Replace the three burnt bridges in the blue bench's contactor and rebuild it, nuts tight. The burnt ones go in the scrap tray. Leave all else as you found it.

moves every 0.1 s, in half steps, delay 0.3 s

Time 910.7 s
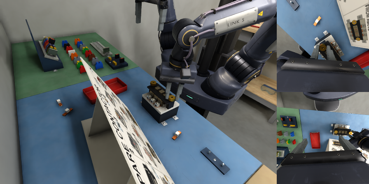C538 R514545411500600500567500426110e528500487 L537594362500600500400500503025e609506366

L502500501500380500500
L503500502500382500500
L503500502500382500500
L503500502500382500500e491492526
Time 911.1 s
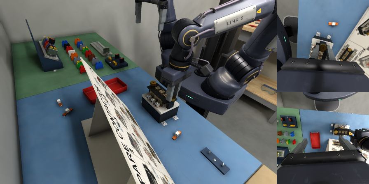C538 R514545411500600500567500426110e528500487 L536594362500600500435500424025e608504370

L503500502500382500500
L503500502500380500500
L502500504500382500500
L504500505500384500500
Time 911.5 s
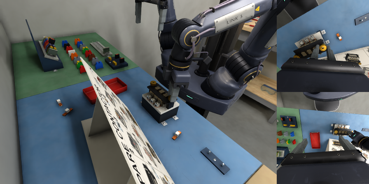C538 R514545411500600500567500426110e528500487 L536594362500600500517500401025e607503375

L504500505500382500500
L502500504503380500500
L502500504503382500500
L502500504500382500500
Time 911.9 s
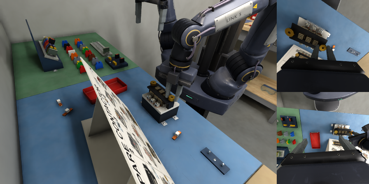C538 R514545411500600500567500426110e528500487 L536594362500600499588500452025e605501379

L501500506500380500500
L501500506500386500500
L501500506500400500500
L499500504502418501510
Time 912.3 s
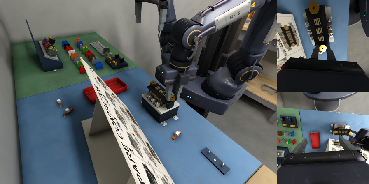C538 R514545411500600500567500426110e528500487 L537594362500600500592500539025e604500384

L499500504502452501509
L499500504500492500500
L499500504500532500500
L502500501500564500500
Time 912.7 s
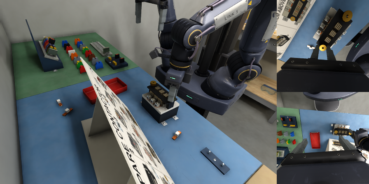C538 R514545411500600500567500426110e528500487 L537594362500600500541500591025e602500388

L503498500500592500500
L502498501500608500500
L502498501500618500500
L502500501500620500500
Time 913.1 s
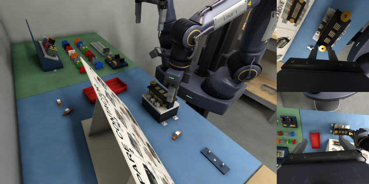C538 R514545411500600500567500426110e528500487 L536594362500600500557500582034e602500387

L502500501502618501500
L502498501502618501500
L503498500500620500500
L502498501500618500500
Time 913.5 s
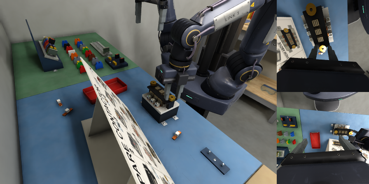C538 R514545411500600500567500426110e528500487 L537594362500600500599500511034e604501382

L502500501500618500500
L502500501500620500500
L502498501500620500500
L500498500499616502500
